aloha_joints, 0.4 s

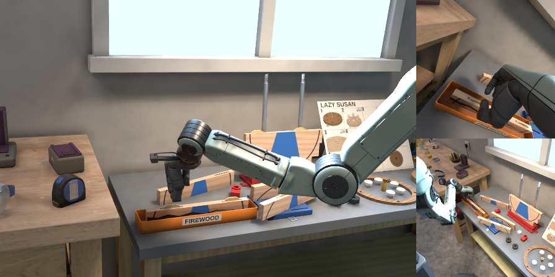R joints -38 27 79 -36 -86 60, 652 304 88, 6 -2 -100, 90 -43 7, 7, tips 23 36 128, 24 71 130, 8 52 88, -13 48 79. Torso joints 598. Base. Camera -282 992 638, 72 -62 -31, -64 -77 6
[-0.666, 0.475, 1.383, -0.624, -1.502, 1.039, 0.06, 0.023, 0.036, 0.128, 0.024, 0.071, 0.130, 0.008, 0.052, 0.088, -0.013, 0.048, 0.079, 0.598, 0.000, 0.000, 0.000]

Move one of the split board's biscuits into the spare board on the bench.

[-0.666, 0.469, 1.345, -0.626, -1.466, 1.065, 0.03, 0.023, 0.040, 0.128, 0.025, 0.069, 0.129, 0.008, 0.052, 0.087, -0.013, 0.048, 0.078, 0.598, 0.000, 0.000, 0.000]
